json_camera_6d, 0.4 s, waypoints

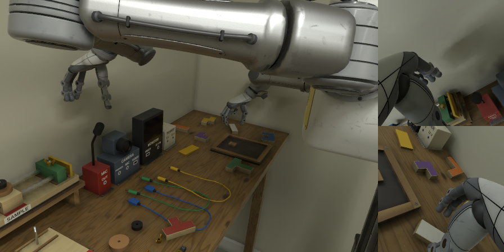R 216 -15 1514, -6 92 39, -100 -3 -8, 56, tips 13 14 134, 26 86 136, 6 87 135, -11 43 72. L -266 -72 865, -6 92 39, 91 21 -37, 104, tips 9 10 133, 25 -112 135, 6 -113 135, -11 -113 131. Base. Camera 621, 6 -92 -40
{"right": {"position": [0.216, -0.015, 1.514], "rotation": [0.065, 0.396, -0.916, -0.996, -0.029, -0.083], "gripper": 0.056, "thumb": [0.013, 0.014, 0.134], "index": [0.026, 0.086, 0.136], "middle": [0.006, 0.087, 0.135], "ring": [-0.011, 0.043, 0.072]}, "left": {"position": [-0.266, -0.072, 0.865], "rotation": [0.419, -0.335, 0.844, 0.906, 0.215, -0.365], "gripper": 0.104, "thumb": [0.009, 0.010, 0.133], "index": [0.025, -0.112, 0.135], "middle": [0.006, -0.113, 0.135], "ring": [-0.011, -0.113, 0.131]}, "base": [0.000, 0.000, 0.000]}

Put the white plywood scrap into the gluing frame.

{"right": {"position": [0.216, -0.015, 1.514], "rotation": [0.064, 0.399, -0.915, -0.996, -0.026, -0.081], "gripper": 0.055, "thumb": [0.012, 0.015, 0.134], "index": [0.026, 0.087, 0.136], "middle": [0.006, 0.087, 0.135], "ring": [-0.010, 0.043, 0.071]}, "left": {"position": [-0.266, -0.072, 0.865], "rotation": [0.419, -0.336, 0.843, 0.906, 0.215, -0.365], "gripper": 0.104, "thumb": [0.009, 0.010, 0.133], "index": [0.025, -0.112, 0.135], "middle": [0.006, -0.113, 0.135], "ring": [-0.011, -0.113, 0.131]}, "base": [0.001, 0.001, 0.001]}
